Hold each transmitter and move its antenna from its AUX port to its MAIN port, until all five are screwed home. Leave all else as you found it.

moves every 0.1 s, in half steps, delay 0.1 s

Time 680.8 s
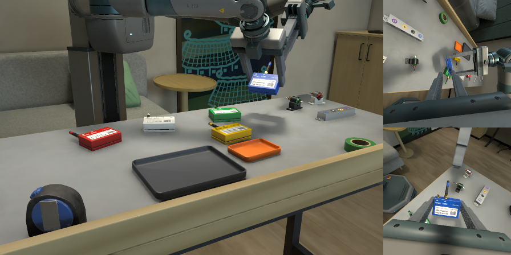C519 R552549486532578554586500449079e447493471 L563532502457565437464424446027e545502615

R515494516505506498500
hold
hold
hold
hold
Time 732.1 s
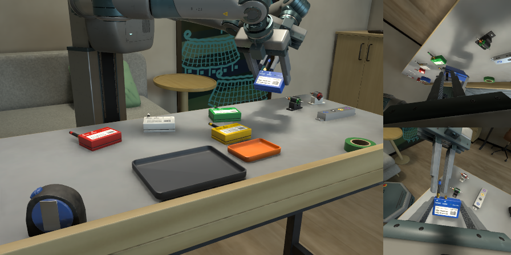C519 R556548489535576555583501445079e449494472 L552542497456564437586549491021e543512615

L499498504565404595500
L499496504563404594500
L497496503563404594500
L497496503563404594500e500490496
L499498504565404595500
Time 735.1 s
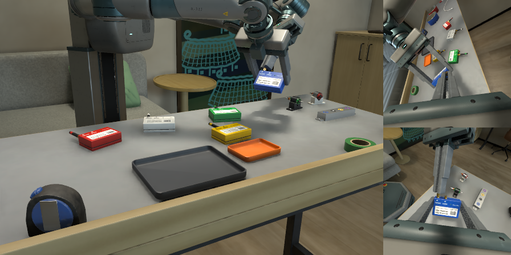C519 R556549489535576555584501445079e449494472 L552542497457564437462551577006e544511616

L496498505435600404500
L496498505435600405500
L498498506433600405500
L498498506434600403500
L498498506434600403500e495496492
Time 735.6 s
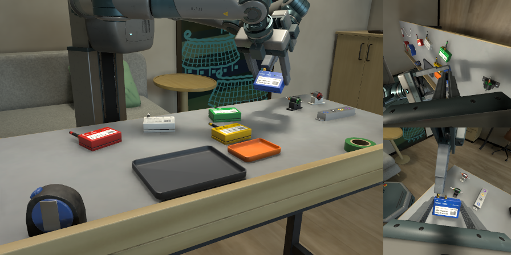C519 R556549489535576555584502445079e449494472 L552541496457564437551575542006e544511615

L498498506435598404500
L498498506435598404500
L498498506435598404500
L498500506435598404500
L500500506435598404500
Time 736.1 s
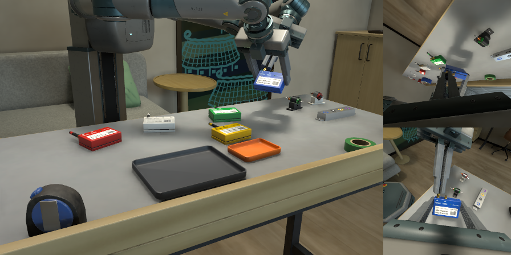C519 R556549489535576555583501445079e449494472 L552541496457564437590526465006e543512615

L500500506434600403500
L500500506434600403500e495496492
L500498506434598403500
L500498506434598403500
L500498506434598403500
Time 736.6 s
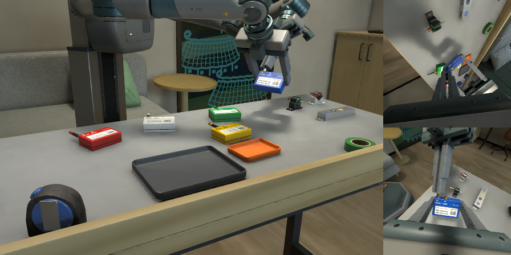C519 R556549489535576555583501444079e449494472 L552541496456564437540451423006e543513614

L498498506434598403500
L498498506439594407500
L498496506455570432500
L500496506472542460500
hold
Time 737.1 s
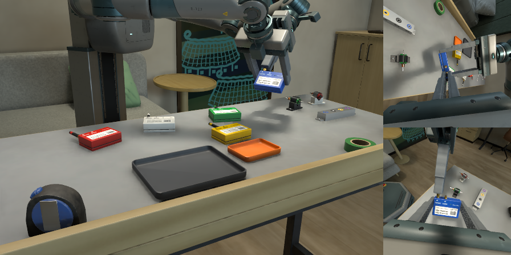C519 R556549489535576555583501445079e448494472 L552541497457564437455424453006e542514614

L500496506
hold
hold
hold
L500496506500500500521
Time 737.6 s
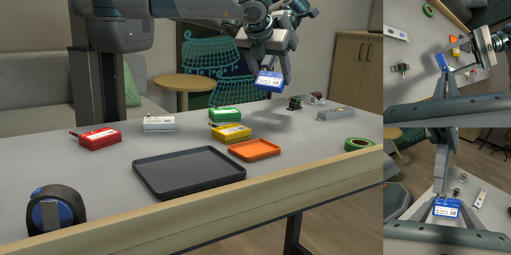C519 R556548489535576555583501445079e448494472 L552541497456564437446425461006e542514614

hold
hold
hold
L504488512
L515472529e515482516
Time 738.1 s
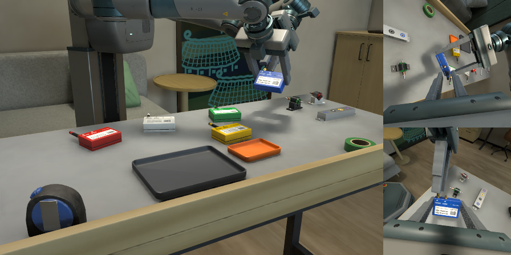C519 R556548489535576555583501445079e449494472 L552541497456564437446425461027e543514614

R492498497497498501500 L529456543502496501500
R481500489494494500500 L539446551505494504500
R462502471489486500500 L539450540509488510500
R439504452483478500500 L533466521512484515500
R419508432478470502500 L523482502513482516500
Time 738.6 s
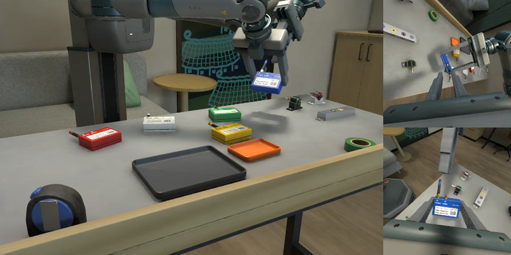C519 R552549486533578554586500449079e448494472 L559533504457565437450425457027e547510619

R405510418473464503500 L517490494512484515500
R397512411471462504500 L513494494510486514500
R392512407469460503500e466480487 L512496496508486512500e484480475
R390512406467458503500e462478486 L507496498505490508500e487480476
R389510403467458503500e461482485
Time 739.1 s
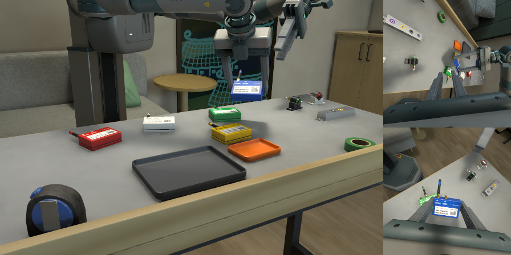C519 R534552469520587545596493471079e441492469 L562532502457565437463424447027e545504615

R389510401467458503500e456488486 L501496503
R389510401469458503500e454490487
R391510402469458503500e454490487
R391510402469460503500e447492487
R391510402467460503500e441492487
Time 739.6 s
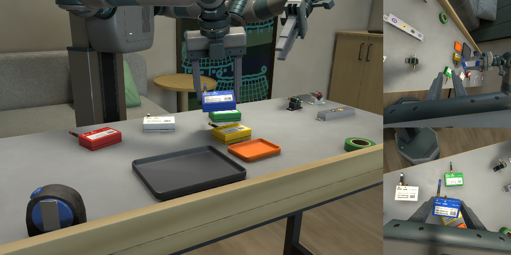C519 R512554450508595529600491502079e430488465 L563532502457565437465424445027e545503615

R392508400467460503500e438492488
R396510402467460503500
R399514405469460503500
R412528416473466503500
R430546436478472502500
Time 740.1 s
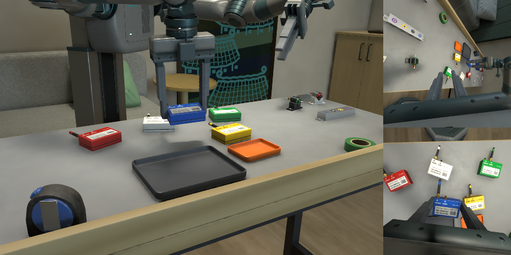C519 R492557430501600509595496530079e415487463 L563532502457565437465424445027e545503615

R452560457484482503500
R472564477
R486558491496494500500
R492548497
R497532501
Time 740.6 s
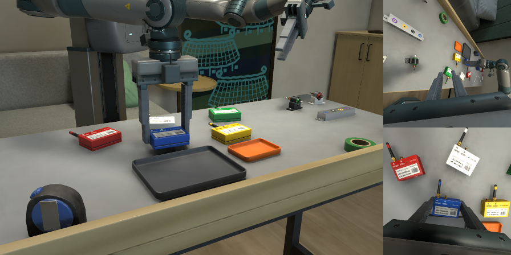C519 R484570422499600501591500540079e409492462 L563532502457565437465424445027e545503615

hold
R499506504
R499500504
hold
hold
R499498502500502500527
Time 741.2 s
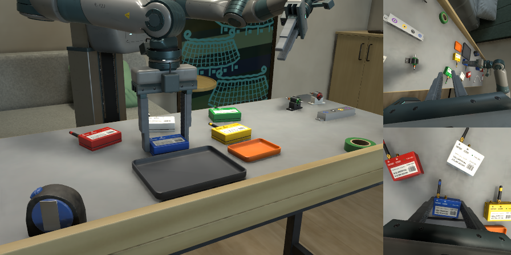C519 R484573422499600500591500541079e409493462 L563532502457565437465424445027e545503615

hold
hold
hold
R499482504
R499456504e504482501
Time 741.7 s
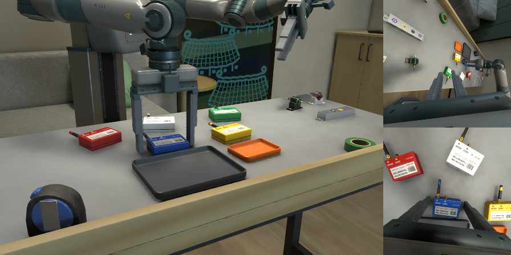C519 R484573422499600501592500540106e409493462 L563532502457565437465424445027e545503615

R504426506498498499500e504470501
R514400509e516460502
R535404521500494500500
R567430538500490500500
R592464551500488500500
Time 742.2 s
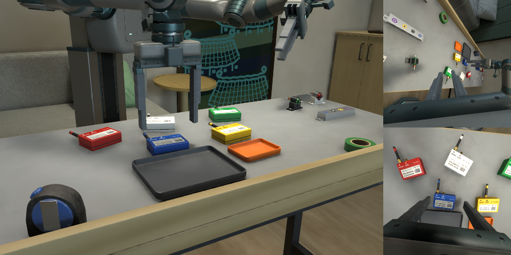C519 R488557425500600500591500542106e412487462 L563532502457565437465424445027e545503615

R608490559500486500500
R610502560500486500500
R604508558500486500500
R593508554498486499500e592504521
R581508547498488499500e579500523
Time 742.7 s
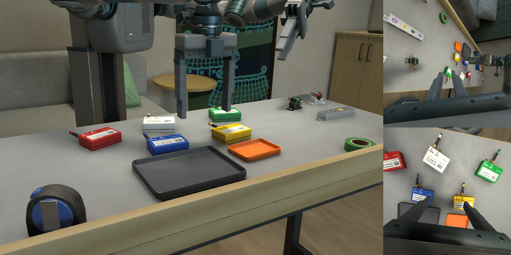C519 R507557434499600500587500550106e426487464 L563532502457565437465424445027e545503614

R568504540498490499500
R554504533
R540502523501496498500
R522500515
hold
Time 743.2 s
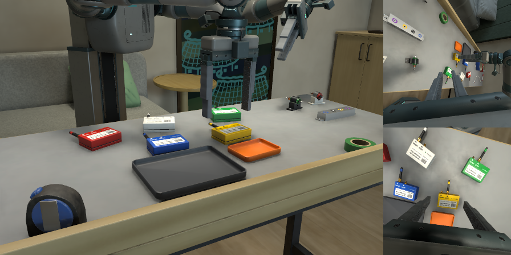C519 R520559441500600500584500554106e438486468 L563532502457565437465424445027e545503615

hold
hold
hold
R499520504
R499540502498498499500
R497558501
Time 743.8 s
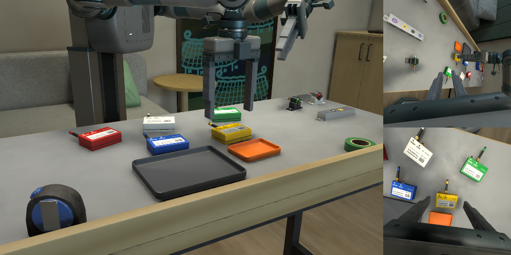C519 R520560441500600500584500555106e439487468 L563532502457565437465424445027e545503615

R499564502
R499556504
R499546504
hold
hold
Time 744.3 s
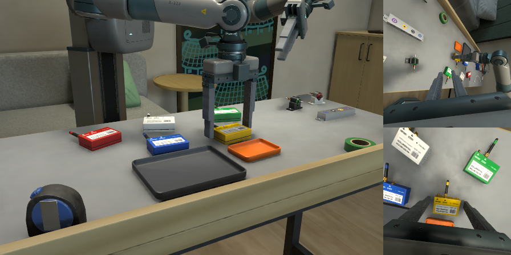C519 R520571441500600500583500555106e439493468 L563532502457565437465424445027e545503614

R499502502
R499500504500500500460
R499498504499500502460
R499498504499500502480
hold
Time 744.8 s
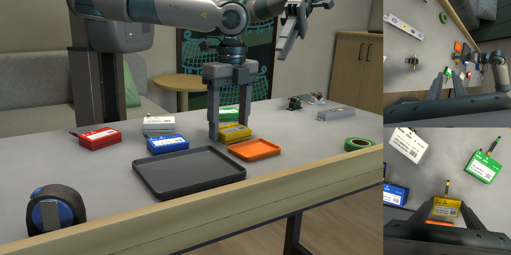C519 R520573441500600500583500555079e439494468 L563532502457565437465424445027e545503615

R499498502500500500500
hold
hold
R499476504
R499454504e509478503
R505422515504508500500e513466505
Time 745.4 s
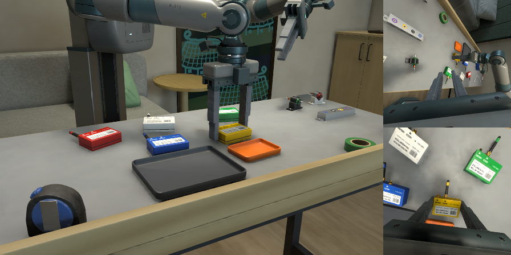C519 R520572441500600500583500555079e440494468 L563532502457565437465424445027e545503614

R515406529511516500500e524458511
R530416552521530501500
R545436570529542502500
R554460584533552502500
R558472590538556501500
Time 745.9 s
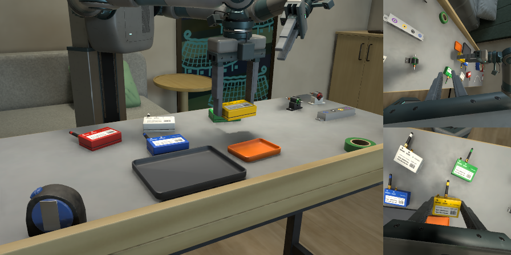C519 R524558447500600509590496544079e443487470 L563532502457565437464424445027e545503615

R558478592539558499500
R560478592539558499500
R560480591539558499500
R562480591539558499500e526520512
R563480589539556499500e520518510
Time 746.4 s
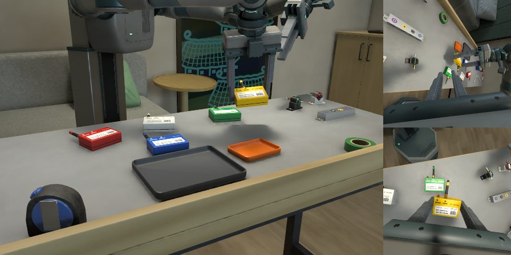C519 R536554464508594532599490504079e451490473 L563532502457565437464424445027e545503614

R562480587539556499500
R559480582536552501500
R554480573534550500500
R547482564530544500500
R541484556526538499500
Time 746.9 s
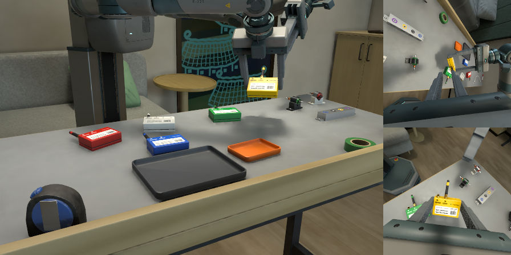C519 R549551480523584549594495465079e451493473 L563532502457565437465424445027e545503615

R532486546522530499500
R525488537517524500500
R516490525
hold
hold
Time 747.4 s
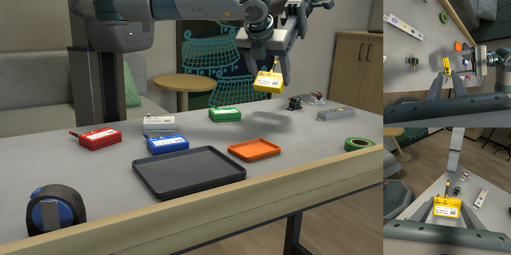C519 R555549489534577555584501446079e449496472 L563532502457565437465424445027e545503615

hold
R499498504501500498500
hold
hold
hold
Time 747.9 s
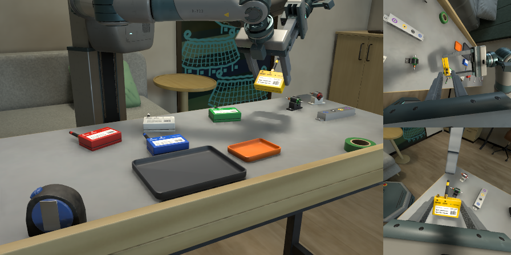C519 R556549489535576555584501445079e449497472 L563532502457565437465424445027e545503615

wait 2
L491508497
L483520487500498500500
L477530476
L472536471
L473534469
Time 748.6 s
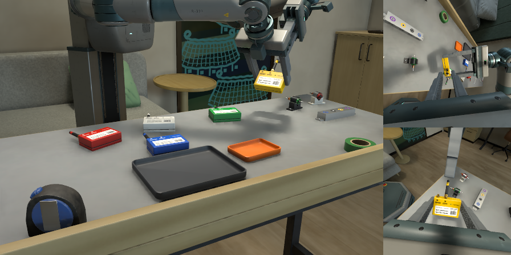C519 R556549489535576555584501445079e449497472 L561535500458565437465424445027e544504613

L476530474
L480524480
L484518486
L490510492500500500500
hold
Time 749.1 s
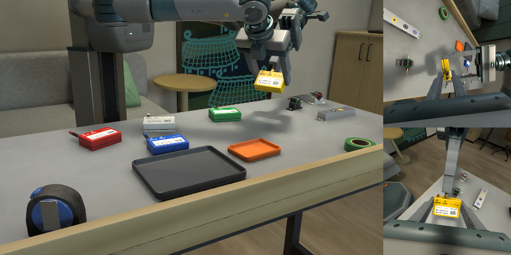C519 R556549489535576555584501445079e449497472 L557541494458565437465424445027e539506608

hold
L496498505500500500472
hold
hold
hold
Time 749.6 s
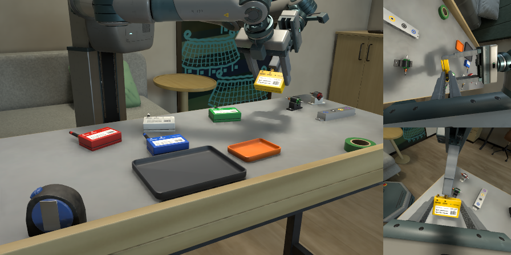C519 R556549489535576555584501445079e449497472 L557542493457565437465424445007e538506607

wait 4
L497498508
hold
hold
hold
L495498507517472528500
L495498507537442554500
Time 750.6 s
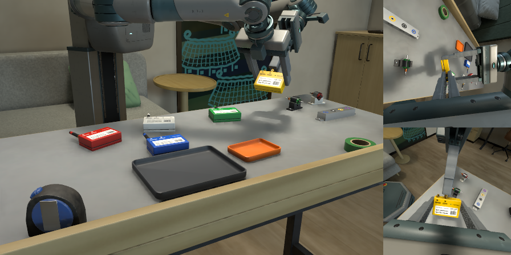C519 R556549489535576555584501445079e449497472 L557542493457565437465424445006e538506607

L497498508553420577500
L497496508559410588500
L495498507560406591500
L495498507562406591500
L495498507562406591500
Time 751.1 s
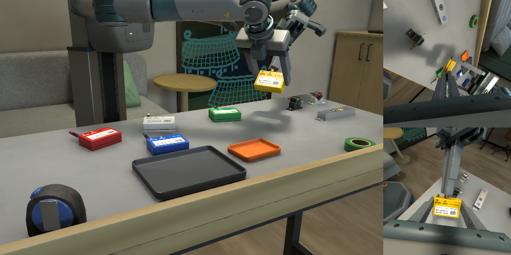C519 R556549489535576555584501446079e449497472 L557542493458565437531445423006e539507608

L495498507562406591500e497486490
L496498505562406591500
L495496507562406591500
L495496507562406591500
L495496507561406593500
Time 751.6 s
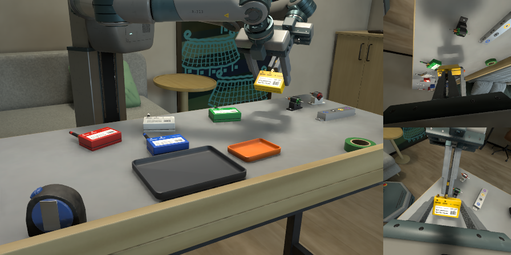C519 R556549489535576555584501445079e449497472 L557542493458565437588513455006e539506608

L495498507561406593500
L496498505561406593500
L497498508561406593500
L497498508561406593500
L497496508562406591500e496484488
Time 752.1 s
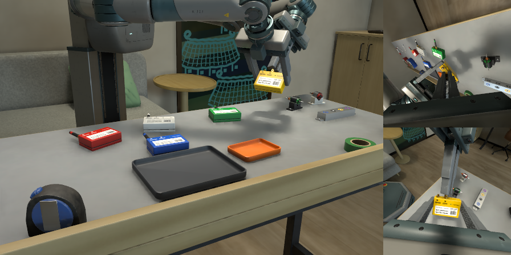C519 R556549489535576555584501445079e449497472 L557542493458565437566570528006e539507608

Re508494503 L497496508562406591500e497482490
L497496508561406593500
L497496508561406593500
L499496508561406593500
L498496510561406593500
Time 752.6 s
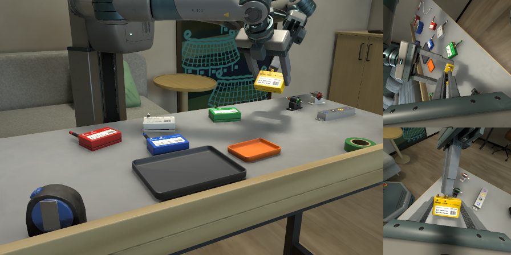C519 R556549489535576555584501445079e449496472 L557542493458565437484563576006e540506609

L497496509562406591500
L497496509562406591500
L497496508562406591500
L497496508561406593500e494488493
R498496499 L497496508561406593500
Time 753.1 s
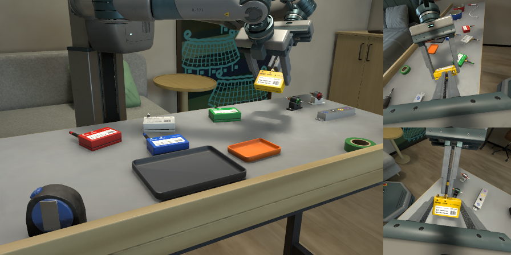C519 R556549490535576555584501446079e449495472 L557541494458565437417500555006e540505609

L497496508559410588500
L497496508542434565500
L497498508525462537500
hold
hold
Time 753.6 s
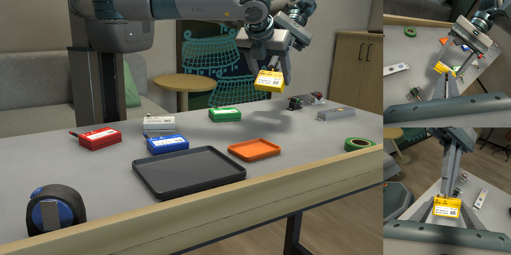C519 R556549489534576555584501446079e449495472 L557541493458565437417445499006e540505609

hold
hold
L497498508500500500515
hold
L497496508
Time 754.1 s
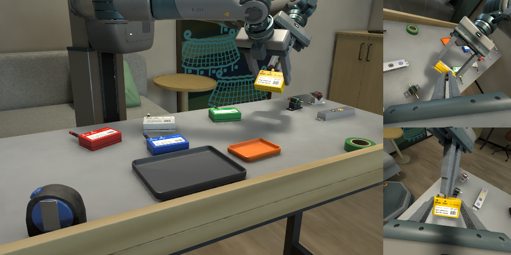C519 R556549489535576555584501445079e449495472 L557541494458565437418442495022e540505609

hold
L496496505498506495500
L497498503481530472500
L495498502461560443500
L495498502446582422500
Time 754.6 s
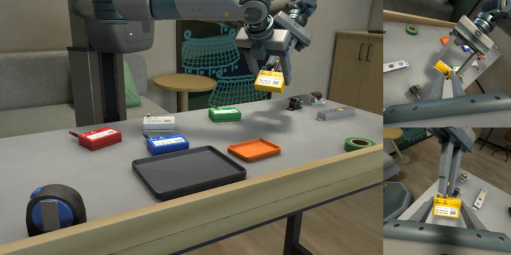C519 R556549489535576555584501445079e449496472 L557541494457565437416445500021e540504609

L496498505441592412500
L496498505438594409500
L496498505437596406500
L496498505437598406500
L498496506437598406500e490490492
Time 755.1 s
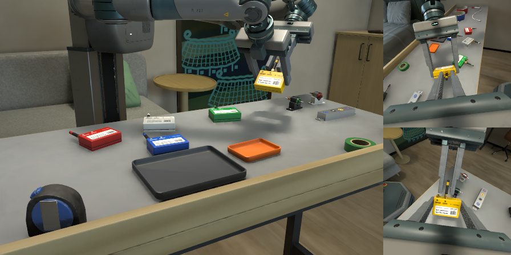C519 R556549489535576555584501445079e449496472 L557542494457565437422508562021e539505608

L496496505437598406500
L496496505435598405500
L496496505435598405500
L496498505435598405500
L498498506437596406500
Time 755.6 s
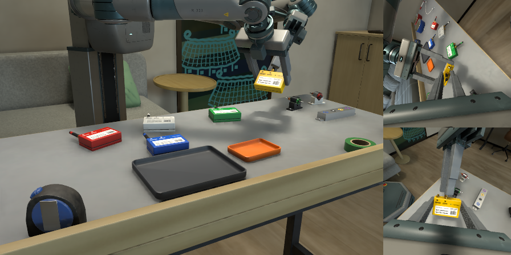C519 R556549489535576555584501445079e449496472 L557541494457565437507572569021e539506608

L496498505437596406500
L496496505437596406500
L496498505437598406500
L496496505437598406500e491488490
L496496505435598405500
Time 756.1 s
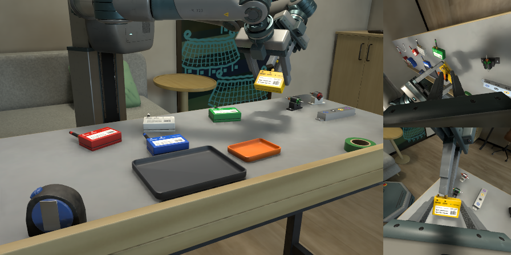C519 R556549489535576555584501445079e449496472 L557542494457565437575564515021e539506608

L498496506435596405500
L498496506435596405500
L498498506437596406500
L496498505437598404500
L496498505437598404500
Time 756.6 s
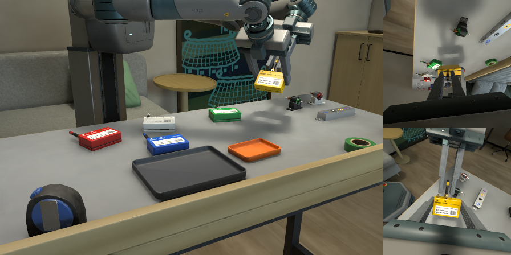C519 R556549489535576555584501445079e449496472 L557541494457565437582499443021e539506608

L496498505435598405500
L498498506435598405500
L499496504435596405500
L499498504435596405500e496492492
L498498506438594409500
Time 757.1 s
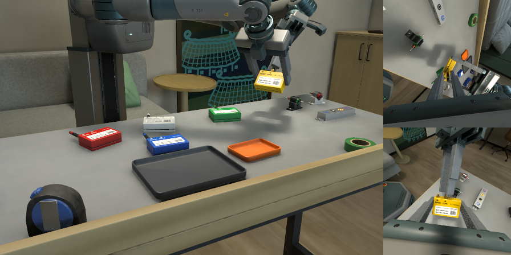C519 R556549489535576555584501445079e449496472 L557541494457565437510434425021e538507607

L498496506451576426500
L496496505464556446478
L496496505480532469500
hold
hold
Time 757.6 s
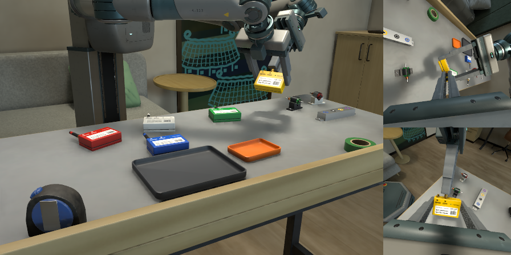C519 R556549489535576555584501445079e449496472 L557541494457565437446426459007e539506607

L498498506501496503500
L498498506519470528500
L498498506539442557500
L498498506554418580500
L496498505561406589500
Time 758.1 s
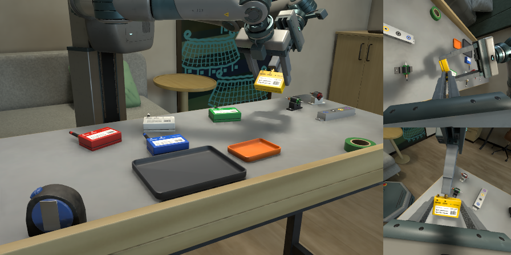C519 R556549489535576555584501445079e449495472 L557541494457565437458424450006e538506607

R497496503500500500500 L496498505563402594500
L497498508565402595500e495492496
L497500508565402596500e498488495
L498500506565400595500
L498498506567400595500
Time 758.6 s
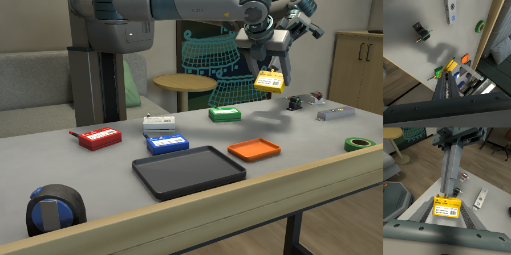C519 R556549489535576555584501445079e449496472 L557541493457565437545455423006e539507608

L497498508567400595500
L495498507567402595500
R497494501 L495500507565402595500
L495500507565402596500
L495498507566402597500
